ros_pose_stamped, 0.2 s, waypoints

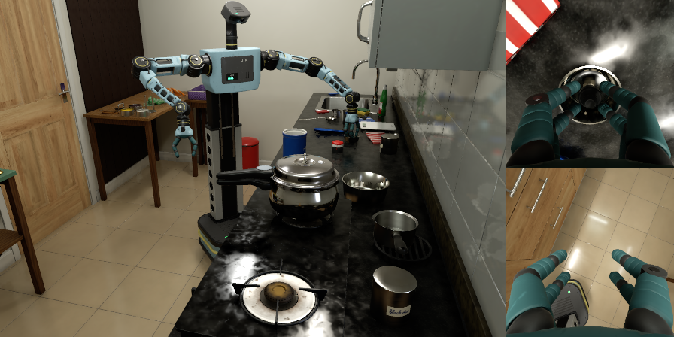R 373 -420 100, 41 -16 -90, -35 -94 0, 61, tips 19 -39 131, 19 38 131, -19 38 131, -19 -38 131. L 409 601 38, 7 2 -100, 37 -93 0, 26, tips 19 21 131, 19 -21 131, -19 -21 131, -19 21 131. Base. Camera 2036 -956 735, -81 44 -38, 48 88 -1
right_pose: {position: {x: 0.3731, y: -0.4200, z: 0.0999}, orientation: {x: 0.959, y: -0.174, z: 0.220, w: 0.042}}
right_gripper: {position: 0.0606}
right_thumb: {thumb_x: 0.0190, thumb_y: -0.0386, thumb_z: 0.1308}
right_index: {index_x: 0.0186, index_y: 0.0382, index_z: 0.1308}
right_middle: {middle_x: -0.0186, middle_y: 0.0383, middle_z: 0.1305}
right_ring: {ring_x: -0.0186, ring_y: -0.0380, ring_z: 0.1310}
left_pose: {position: {x: 0.4087, y: 0.6005, z: 0.0381}, orientation: {x: -0.982, y: -0.186, z: -0.035, w: 0.004}}
left_gripper: {position: 0.0256}
left_thumb: {thumb_x: 0.0188, thumb_y: 0.0209, thumb_z: 0.1314}
left_index: {index_x: 0.0186, index_y: -0.0209, index_z: 0.1307}
left_middle: {middle_x: -0.0186, middle_y: -0.0208, middle_z: 0.1310}
left_ring: {ring_x: -0.0186, ring_y: 0.0205, ring_z: 0.1309}
base: {forward: 0.0000, left: 0.0000, turn_left: 0.000}

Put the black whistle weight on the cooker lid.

right_pose: {position: {x: 0.3732, y: -0.4200, z: 0.0998}, orientation: {x: 0.959, y: -0.174, z: 0.220, w: 0.042}}
right_thumb: {thumb_x: 0.0190, thumb_y: -0.0396, thumb_z: 0.1307}
right_index: {index_x: 0.0186, index_y: 0.0380, index_z: 0.1309}
right_middle: {middle_x: -0.0186, middle_y: 0.0377, middle_z: 0.1305}
right_ring: {ring_x: -0.0186, ring_y: -0.0387, ring_z: 0.1309}
left_gripper: {position: 0.0158}
left_thumb: {thumb_x: 0.0189, thumb_y: 0.0149, thumb_z: 0.1313}
left_index: {index_x: 0.0186, index_y: -0.0169, index_z: 0.1307}
left_middle: {middle_x: -0.0186, middle_y: -0.0159, middle_z: 0.1310}
left_ring: {ring_x: -0.0186, ring_y: 0.0165, ring_z: 0.1309}
base: {forward: 0.0001, left: -0.0001, turn_left: 0.000}
